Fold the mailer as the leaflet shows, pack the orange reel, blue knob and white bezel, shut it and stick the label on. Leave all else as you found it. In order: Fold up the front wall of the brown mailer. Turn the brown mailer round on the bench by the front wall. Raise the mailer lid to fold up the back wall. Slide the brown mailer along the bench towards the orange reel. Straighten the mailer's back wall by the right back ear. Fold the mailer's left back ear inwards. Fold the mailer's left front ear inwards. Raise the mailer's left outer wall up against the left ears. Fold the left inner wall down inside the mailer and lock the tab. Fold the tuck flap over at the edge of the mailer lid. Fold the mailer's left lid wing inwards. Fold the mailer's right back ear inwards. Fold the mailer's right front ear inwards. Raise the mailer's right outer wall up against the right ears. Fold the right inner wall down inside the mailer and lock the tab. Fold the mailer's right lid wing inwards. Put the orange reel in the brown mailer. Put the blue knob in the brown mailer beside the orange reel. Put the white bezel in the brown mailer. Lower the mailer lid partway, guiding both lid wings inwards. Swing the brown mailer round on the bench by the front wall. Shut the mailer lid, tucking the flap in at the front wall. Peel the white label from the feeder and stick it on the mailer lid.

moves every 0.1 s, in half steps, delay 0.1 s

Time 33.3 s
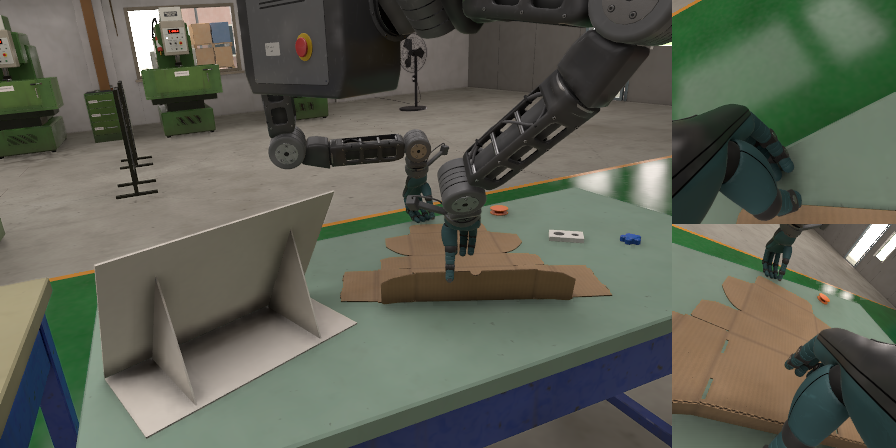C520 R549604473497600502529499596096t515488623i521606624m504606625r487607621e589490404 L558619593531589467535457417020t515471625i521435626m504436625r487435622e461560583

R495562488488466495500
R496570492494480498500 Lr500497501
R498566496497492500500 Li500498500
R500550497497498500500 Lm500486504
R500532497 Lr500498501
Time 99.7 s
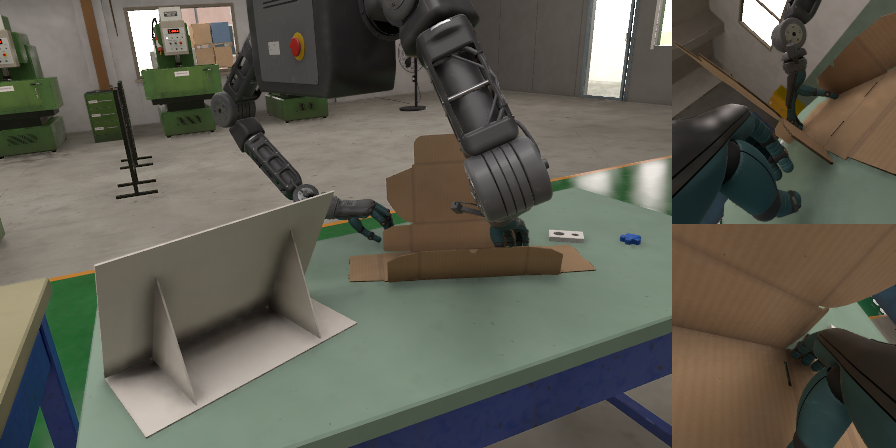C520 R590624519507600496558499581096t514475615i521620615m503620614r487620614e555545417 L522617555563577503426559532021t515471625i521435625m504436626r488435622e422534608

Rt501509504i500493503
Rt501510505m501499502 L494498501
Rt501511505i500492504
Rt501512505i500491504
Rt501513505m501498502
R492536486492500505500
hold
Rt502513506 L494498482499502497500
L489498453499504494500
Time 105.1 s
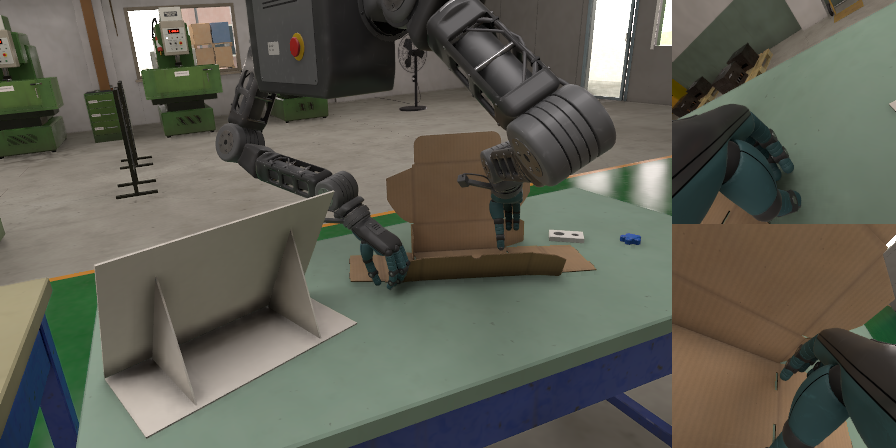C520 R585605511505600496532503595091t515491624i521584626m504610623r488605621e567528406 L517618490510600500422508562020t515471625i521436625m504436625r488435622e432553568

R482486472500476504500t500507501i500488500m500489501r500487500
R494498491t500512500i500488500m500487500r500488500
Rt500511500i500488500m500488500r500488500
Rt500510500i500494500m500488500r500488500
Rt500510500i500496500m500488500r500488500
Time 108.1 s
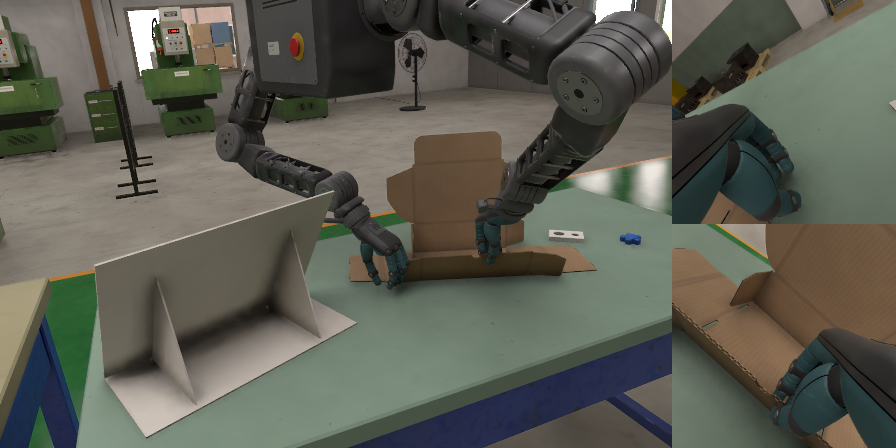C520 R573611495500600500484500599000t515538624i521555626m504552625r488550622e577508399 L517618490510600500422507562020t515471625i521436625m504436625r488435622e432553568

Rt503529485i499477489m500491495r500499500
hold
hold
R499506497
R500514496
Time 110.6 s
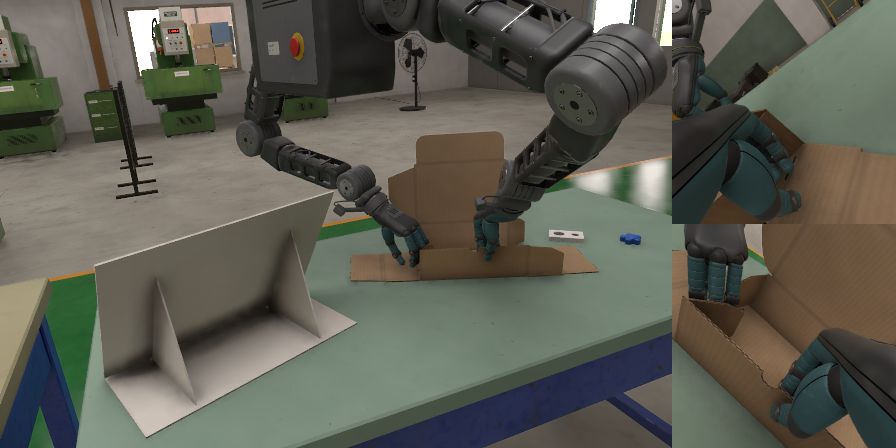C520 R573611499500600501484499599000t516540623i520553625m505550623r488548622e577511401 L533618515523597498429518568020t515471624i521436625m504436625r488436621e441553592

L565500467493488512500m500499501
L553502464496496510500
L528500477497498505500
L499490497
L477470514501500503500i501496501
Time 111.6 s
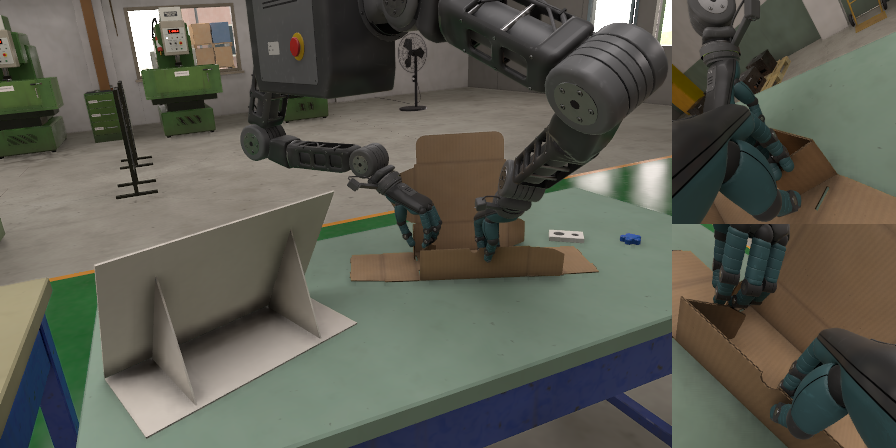C520 R573611498500600501484499599000t516540623i520552625m505550623r488548622e577511401 L538604513514599492420516558021t515471625i521434626m504435626r488435621e444555589

L449450504516522501500e496488533
L444464499528538501500
L450482497532544501500
L454496495531546503500
L456504494530546504500
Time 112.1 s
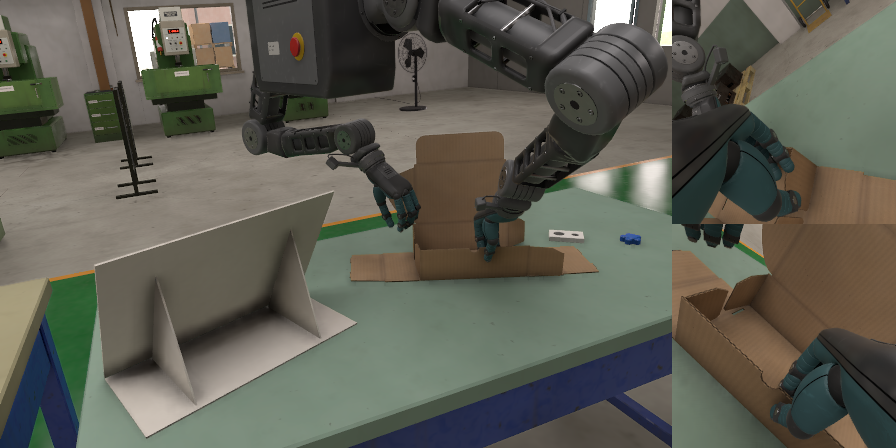C520 R573611499500600501484499599000t516540623i520552625m505550623r488548622e577511401 L525594514514599508439502579021t515471625i521435626m504435626r488435621e444553596

L460506496527548505500
L463506499527548505500
L465508500525548506500
L463510499524548507500
L464510501524550507500
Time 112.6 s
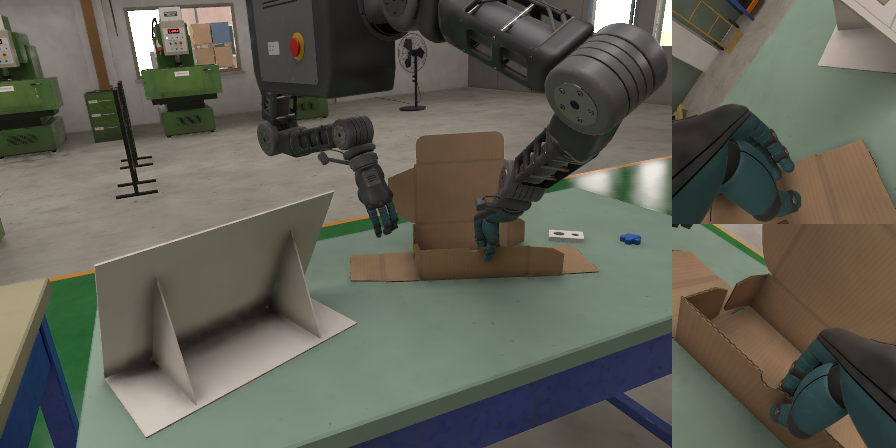C520 R573611499500600501484499599000t516540623i520552625m505550623r488548622e577511401 L516595514517595525474480595021t515471625i521435626m504435626r488435621e454555598

L466510502521550508500
L467512503521550508500
L467512503518550509500
L469512504517552510500
L468512506517552510500
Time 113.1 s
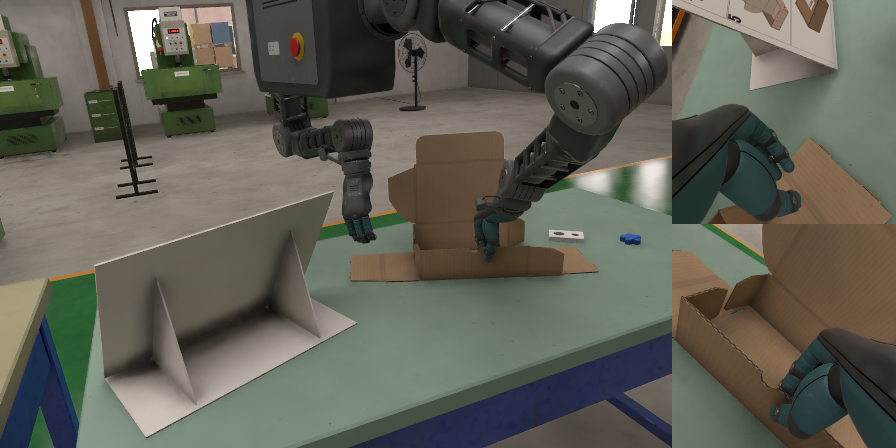C520 R573611498500600501484499599000t516540623i520552625m505550623r488548622e577511401 L507599514525591534525460588021t515471625i521435626m504435626r488435621e464556598

L470514507517550510500
L470516507516550512500
L471518508515552514500
L471522508513552513500
L473532509513550513500
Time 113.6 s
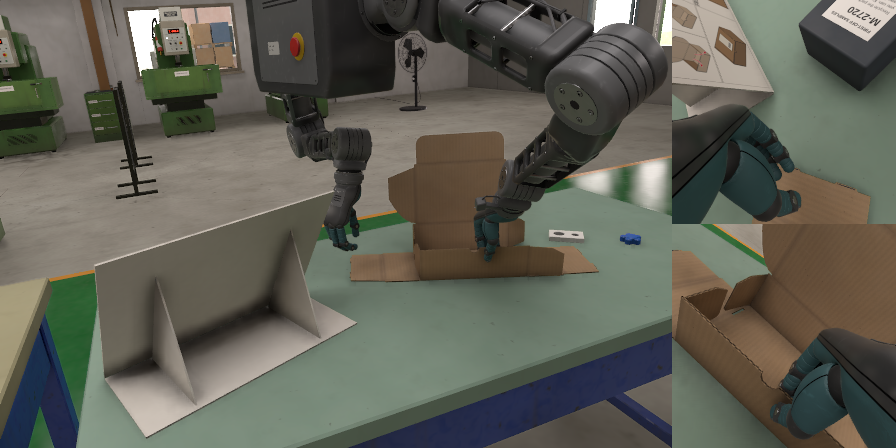C520 R573611499500600501484499599000t516540623i520552625m505550623r488548622e577511401 L499603516532589533566454559021t515471625i521435626m504435626r488435621e474556596

L473548509512544515500
L477558507510534511500
L483554504506518506500
L492546502501506503500
L497534501
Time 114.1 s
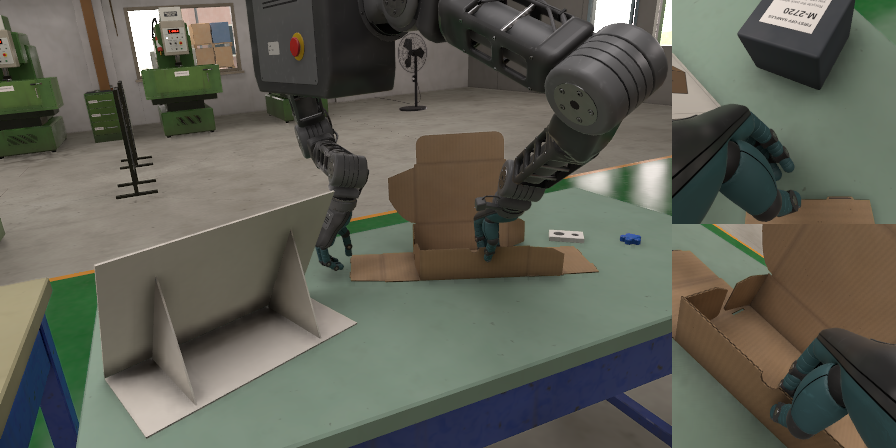C520 R573611499500600501484499599000t516540623i520552625m505550623r488548622e577511401 L494615518535589531584456533021t515471625i521435626m504435626r488435621e479557593

L500526500
L501518498
L500512500m500499500
L502510501
Lm500496502r500498501
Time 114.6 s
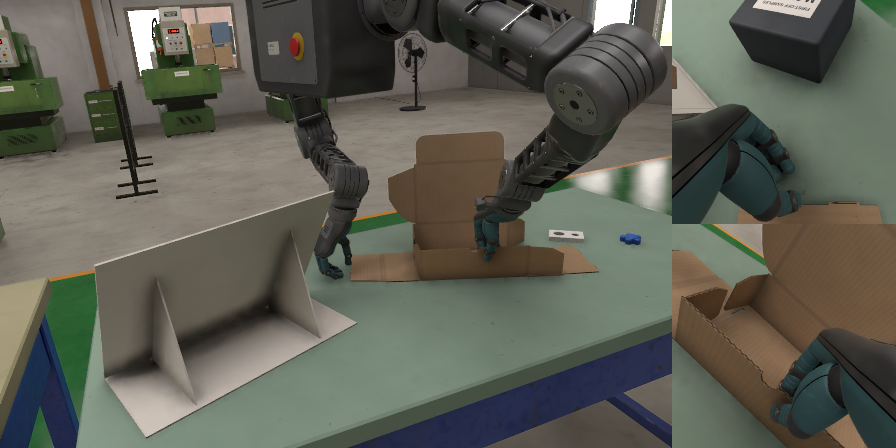C520 R573611499500600501484499599000t516540623i520552625m505550623r488548622e577511401 L494620517534589530584457533018t515471625i521438625m504439624r488437621e479557593

Li499496500m500494502
Lm500493503r499497501
L509508501i500495501r499496502
L522506499m499492503
L534506495m499491504r499495502
L537508497i500496501
L528508503496498495500m499492504
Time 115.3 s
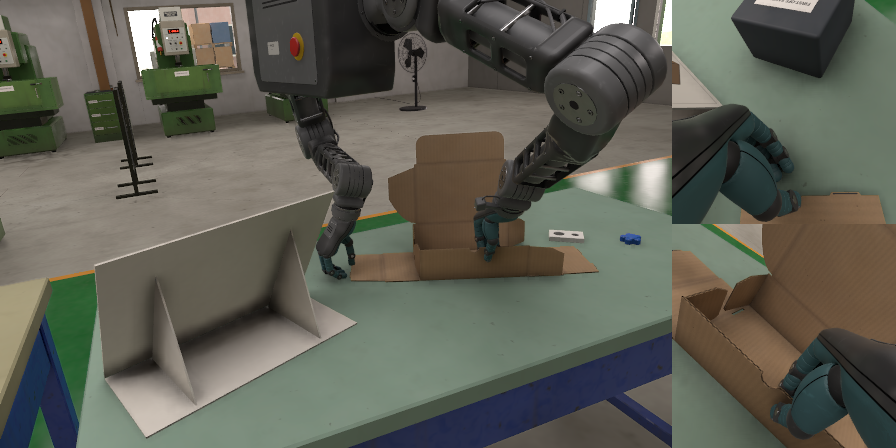C520 R573611499500600501484499599000t516540623i520552625m505550623r488548622e577511401 L497620516534590529584458533019t515471625i521436625m504437624r487436621e481557592

L520506510484498488500
L515502514471498482500
L511500516461498479500
L508500514456498476500i500499501r499505499
L509500512452502475500m500497501r500507498
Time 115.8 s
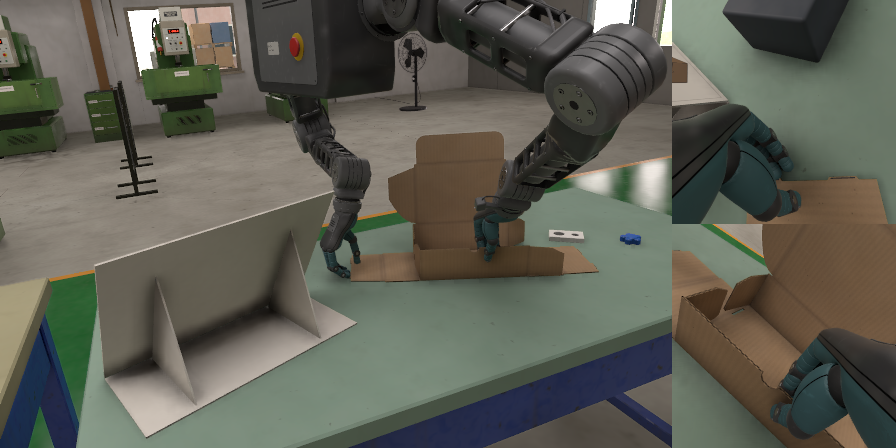C520 R573611499500600501484499599000t516540623i520552625m505550623r488548622e577511401 L499619517542590511581458541023t515471624i521434625m503432627r487428623e477553603

L512500512453514478500i500499501m500499500r500509498
L520500513457534483500m501504498r500510498
L526502511465554488500m501505498r500511498
L528500508481566493500i500499500m500505498r501510497
L528498503495572497500r501511497e605478501
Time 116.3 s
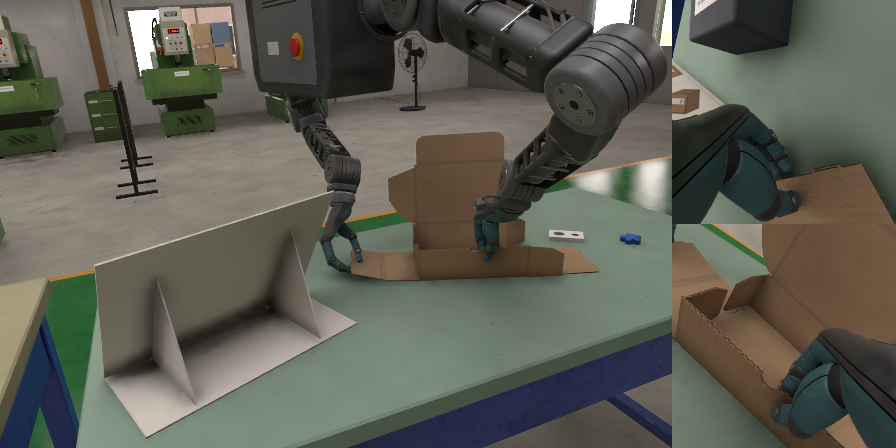C520 R573611499500600501484499599000t516540623i520552625m505550623r488548622e577511401 L501619518550579466585462538022t515470624i521435626m504433626r486430623e474541621

L525496497504576498500i500501499r502511497e611484479
L521492496509568496500
L517480496515544491500r502509497
L510472499517524487500
L507468500518516485500m501501500
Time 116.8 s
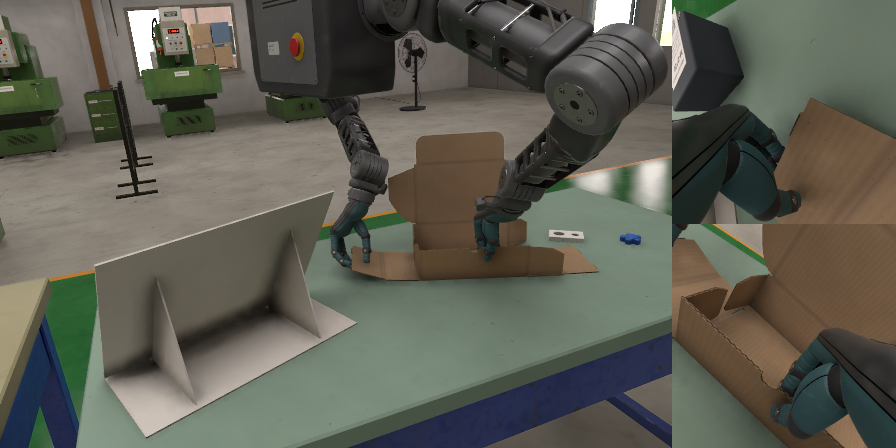C520 R573611498500600501484499599000t516540623i520552625m505550623r488548622e577511401 L504616516526580446590459484021t515471624i521435625m504435626r487436621e498537617

L507468500519514484500r501504498
L507468497519514484500r500502499
L505472496516512486500r500501500
L501484498509508494500m499500500r500499501
Li500501500r500496501
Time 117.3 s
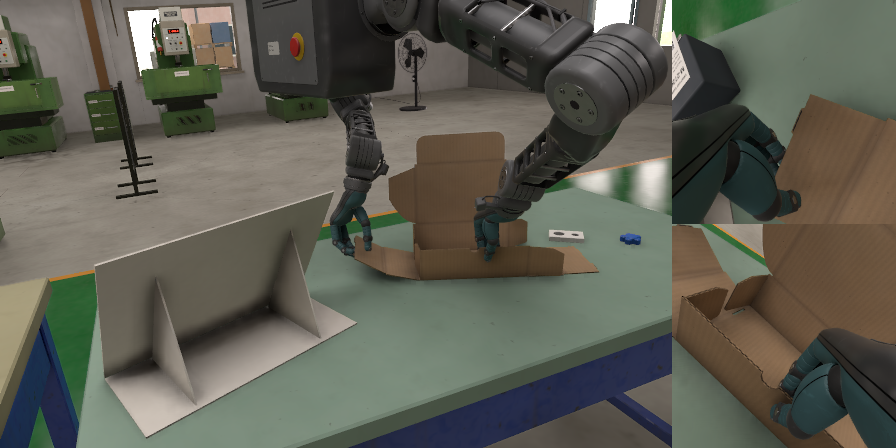C520 R573611499500600501484499599000t516540623i520552625m505550623r488548622e577511401 L506608515531584455580451465021t515471625i521435625m505436626r488441620e507537612

L499500502500500500500r499495501
hold
Lr500498501
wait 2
L500500500i500502500
hold
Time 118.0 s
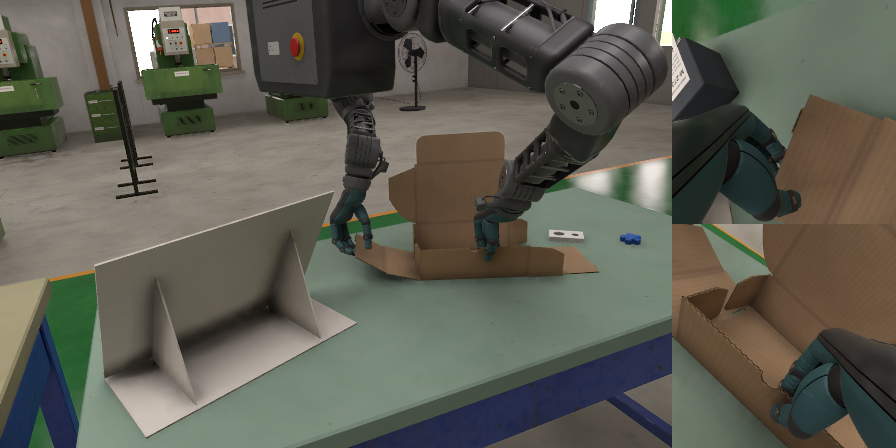C520 R573611499500600501484499599000t516540623i520552625m505550623r488548622e577511401 L506608515531584455579451464020t515471624i521435626m504436626r488435622e508537611

hold
R502518489 L515486502501476506500t500509500i501492500m500491500r500491500
R502516485 L532472505501450510500t500521500i501481499m501485500r500479500
R502516485 L538462514499434506500t500521500i500476499m501480500r500480500
L534462521494428501500i500477497m501484499r500487500
L527472521494422491500i500492499m500489498r500492499
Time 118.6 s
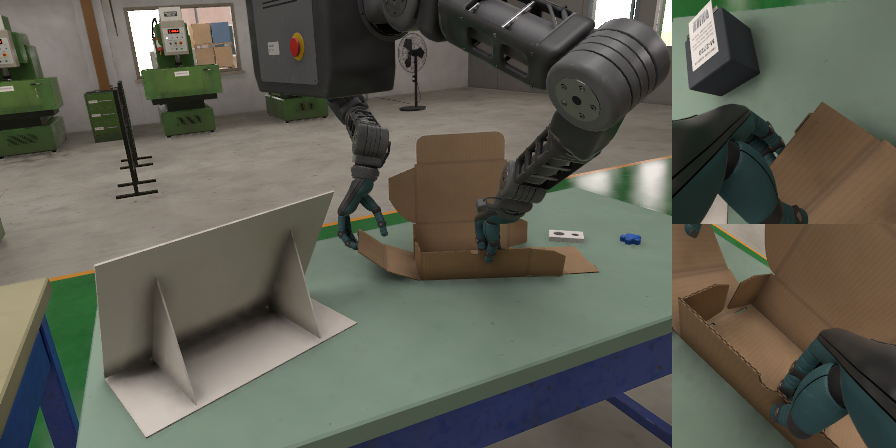C520 R573611497500600501484499599000t516539623i520552625m505550623r488548622e577510400 L511603517539585466589455490054t515487625i522418625m504419626r488417622e504537614

L521484515497414482500i500502501m500496499e418526515
L514482508503410476500m500501500e419540490
L511472505510408473500r500502500e432550465
L516468501516406470500r500504501
L517470496517404473500r500505501
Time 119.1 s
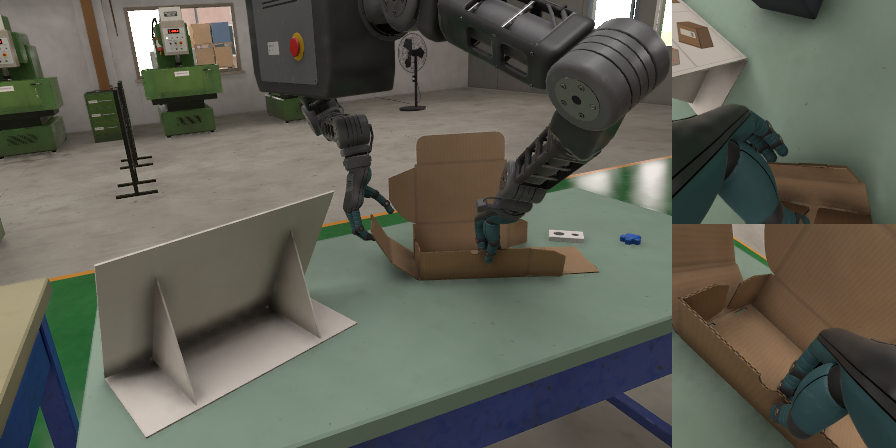C520 R573611497500600501484499599000t516539623i520552625m505550623r488548622e577510400 L518595523565575514557440556067t515493625i521412626m504412625r488407621e485544615

L520476494506406483500r500505501
L524484496491408492500r500504500
L529492499473412498500r499504500
L529498499458416500500
L527508498444420496500r499503500
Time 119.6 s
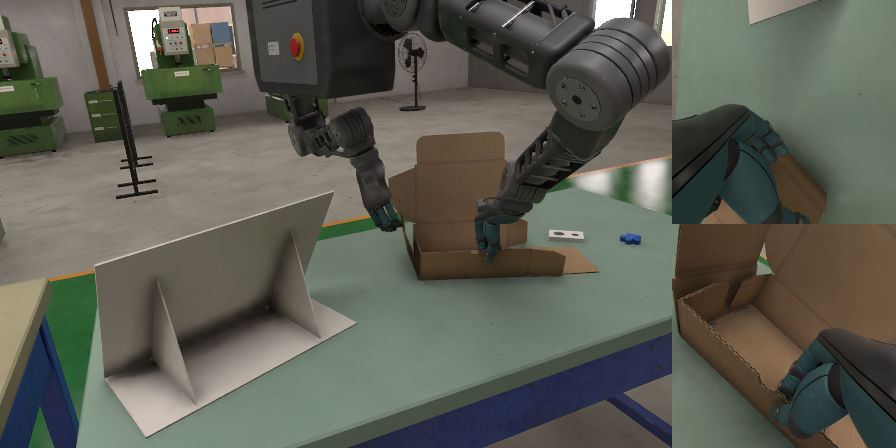C520 R573611497500600501484499599000t516539623i520552625m505550623r488548622e577510400 L523590523539574555491443582066t515493625i521412626m504412625r488412621e475556598

L527514498434424490500
L523522498428430479500
L519528495429434470500r500500501
L517528492435442465500
L515526491444448461500r500498501
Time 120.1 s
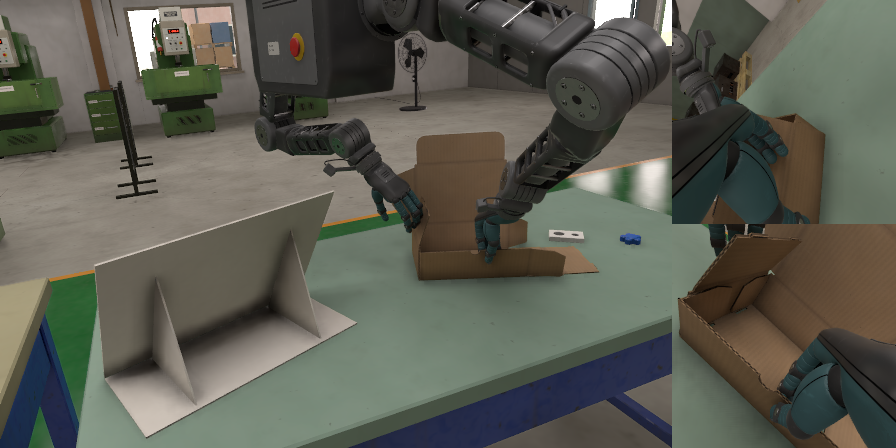C520 R573611497500600501484499599000t516539623i520552625m505550623r488548622e577510400 L529596521525594521432501574066t515493625i521412626m504412625r488415622e452552603

L515522491450452462500r499497500
L515516488459458468500r499496500e418488435
L517512487466462472500r499495500e437494423
L521510489469462474500e455500421
L528510489468460483500m499498501r499496500
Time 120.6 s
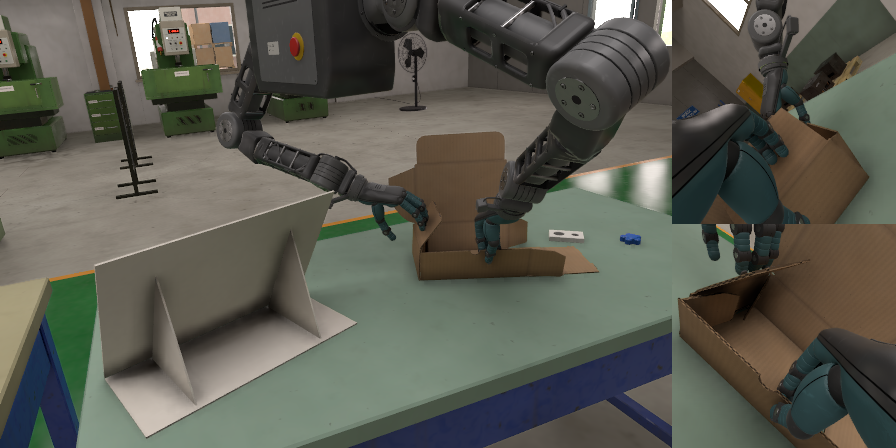C520 R573611497500600501484499599000t516539623i520552625m505550623r488548622e577510400 L533600518547588501418543537065t515493625i521413626m505414625r488414622e428548590

L539510491472460492500r500500499
L544510497483470508500
L544512501494486522500
L537512504499496537500m500497501r500501500
L530514504502498546500
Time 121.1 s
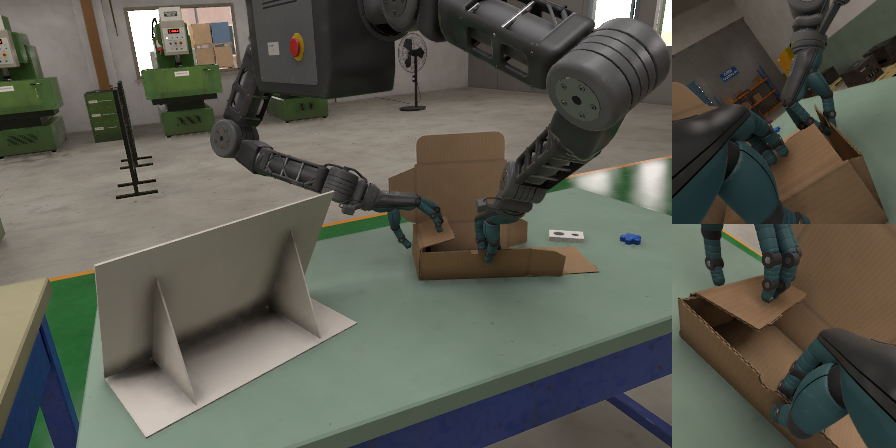C520 R573611497500600501484499599000t516539623i520552625m505550623r488548622e577510400 L543603516545589498411545504066t515493625i521413626m504413625r487412621e428551574

L522518502504500551500
L516522501504502551500
L506516499501502536500
L498510499
hold
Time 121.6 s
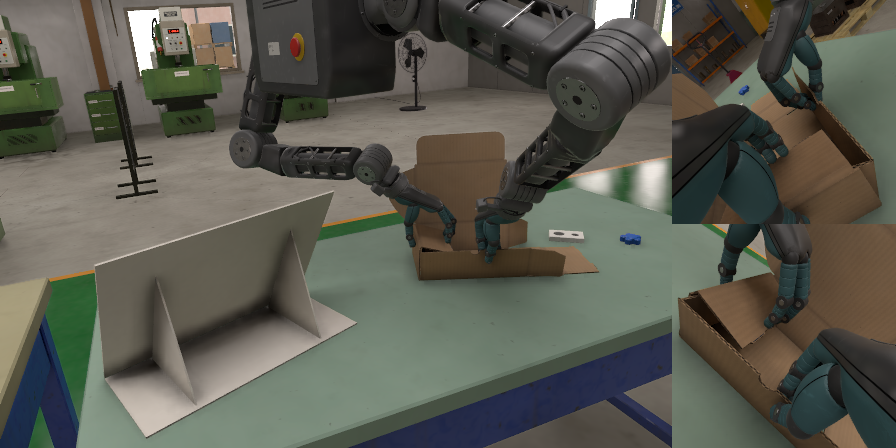C520 R573611497500600501484499599000t517539623i520552625m505550623r488548622e577510400 L546607517511599500401511504067t515493625i521413626m504411625r487412621e440557569

Lm500501500
hold
L496506500501502503500t500496500i500503500m500505500r500505500
R502516504 L494512501501502510500t500498500i499500500m500501500r500504500
R504516509 L490520501500500519500t501488500i499506500m501504500e520506503
R503514511 L487528502499500516500t502474496i500514499m501509499r500502500e515504502
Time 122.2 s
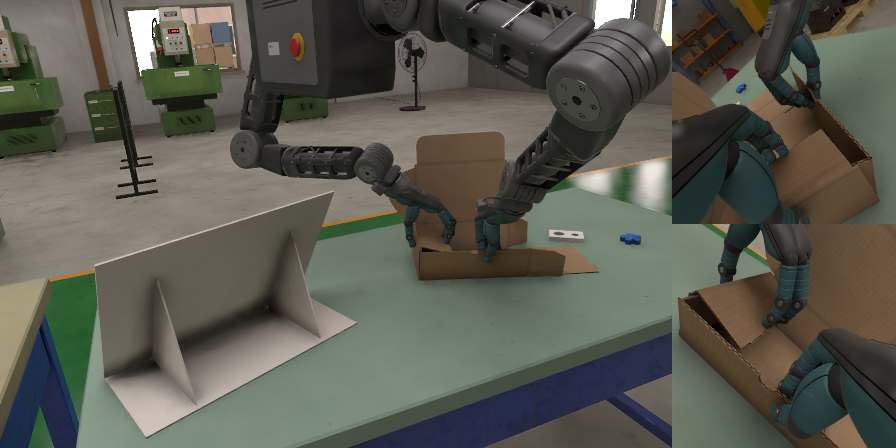C520 R573611497500600501484499599000t517539623i520552625m505550623r488548622e577510400 L546607517507600500400507505065t515491625i521413626m503411625r487416621e441557569

L489528503500500507500t503464492i500520498m501512499
R503516499 L489528503t502470493i500518498
L493528503t503472493i500518497m500511499r500509500
L497532505t503483497i500510498m500506500r500509500
L498532503t502493500i500503499m500502500
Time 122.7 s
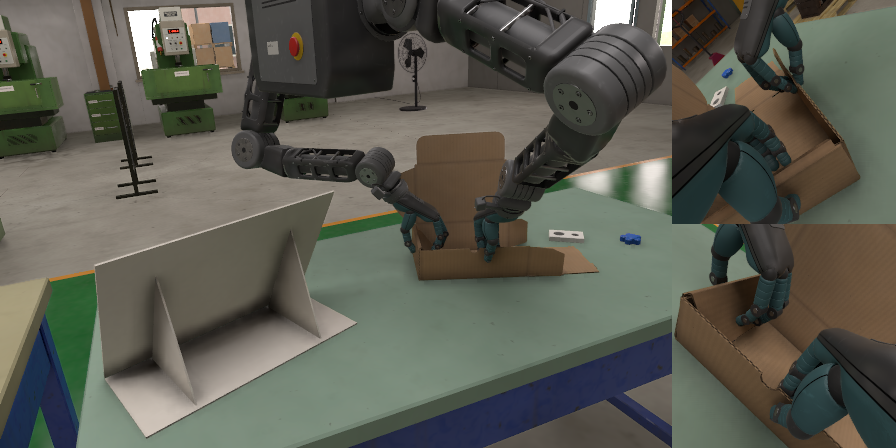C520 R573611498500600501484499599000t516539623i520552625m505549623r488548622e577511401 L542612517499600499400499505034t514474622i521427625m504424624r487418621e442557569

L501524503t501500501i500497500m500497501
L502514504t501503501i500493501m500496500
Lt500505501i500494501m500496500
Lt500501501i500500501m500502500r500505500
Lt499501501
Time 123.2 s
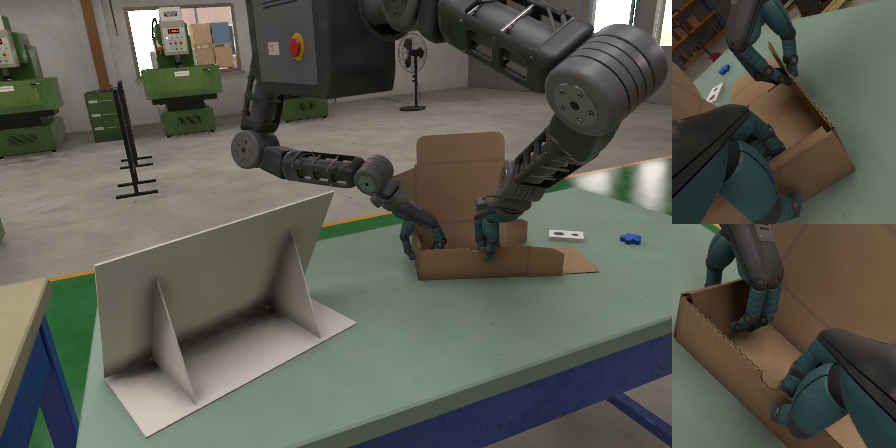C520 R573611499500600501484499599000t516539623i520552625m505550623r488548622e577511401 L541616517500600499400500505034t516474623i521427624m504425624r487426621e442557569

Lt500498500
L496502502t501488498i500507499m500504500
L493502503t502476493i500513497m500507499r500504499
L492502502t503470489i499517495m500508498r501505499
L497498501t502475490i499515495m500506498
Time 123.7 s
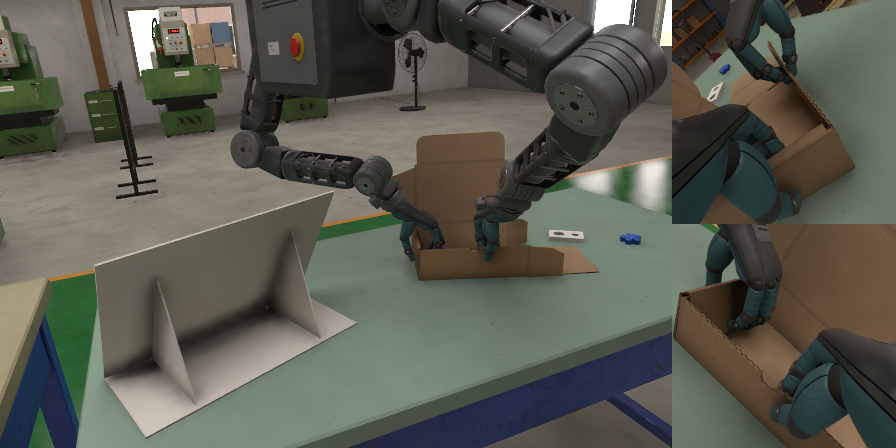C520 R573611499500600501484499599000t516539623i520552625m505550623r488548622e577511401 L540617517500600500400500505023t516469623i521432625m504431624r487432621e441557570

L502496501t502477490i499517494m500508498r500503500
L504494500t502480492r500503500
L504494500t502480492i500515495m500506499
L504492500t502480492i500514495m500505499r500503500
Lt502480491i499516494m500506498
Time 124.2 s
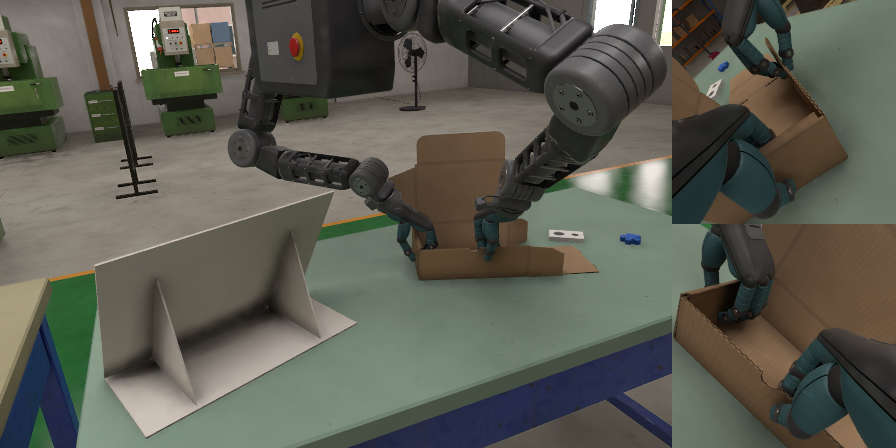C520 R573611499500600501484499599000t516540623i520552625m505550623r488548622e577511401 L538617517499600500400499505005t516459620i521440623m504439623r488437621e439556570

L502494501t502479491i499517494m500507498r500503500
Li499518493m500508497r500503499
L501496503t503478490m500509497r500503499
Li499519492r500504499
L499498502t503477489m501509496r500503499
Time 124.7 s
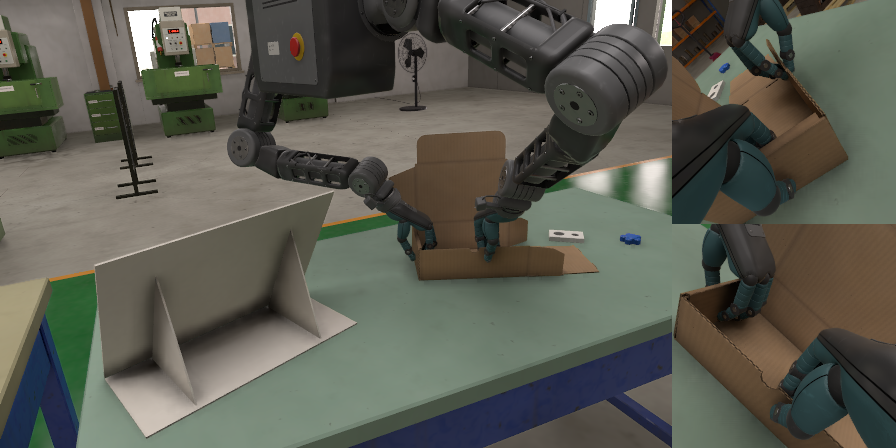C520 R573611499500600501484499599000t516539623i520552625m505550623r488548622e577511401 L538617517500600500400500505004t516458621i521440624m504440624r488439621e439556570

L496498502
hold
hold
Lt502478490m500510496r501504499
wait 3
L496506502
L496512502m500511495
L497516501
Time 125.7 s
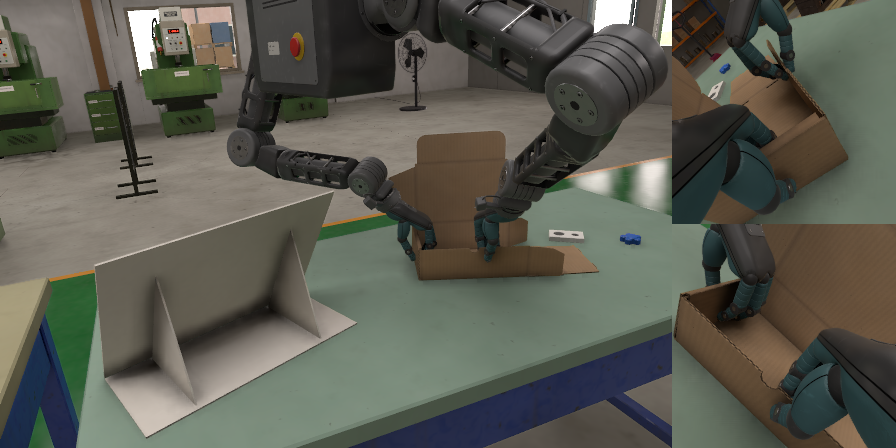C520 R573611499500600501484499599000t516540623i520552625m505550623r488548622e577511401 L538617517500600500400500505004t516458622i521440625m504440624r488439621e439556570

L497522501
L494526501
L494530501t504474487i499516494m501507498r500503499
L494532501
hold
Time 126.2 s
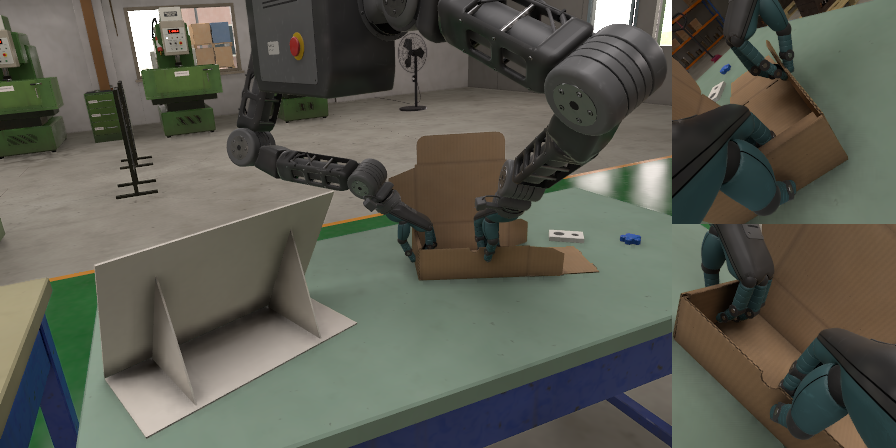C520 R573611499500600501484499599000t516540623i520552625m505550623r488548622e577511401 L538618517501600499400501505003t515459622i521441624m504441623r488441621e439556570

hold
L495518504t502486495i500508497m500504499r500501500
L498506503t500500501i501500500m500501500r501500500
L502498504t500502500i500498500m500498500r500498500
L505488503t500504500i500496500m500496500r500496500
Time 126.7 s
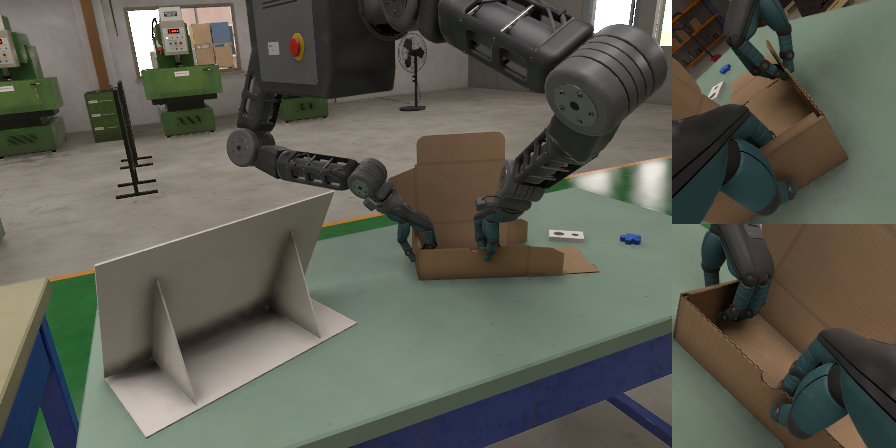C520 R573611499500600501484499599000t516540623i520552625m505550623r488548622e577512401 L538617517501600499400501505005t515460622i521440625m504440624r488440621e439556570

L506460501t499513500i499489500m500490500r500490500e504500505
L504432500t499517501i500487500m500487500r500490500
L503416502t500516501i500488500m500488500r500492500
L503418499t500507501i501493500m500492500
L503448499i501501500m500497500
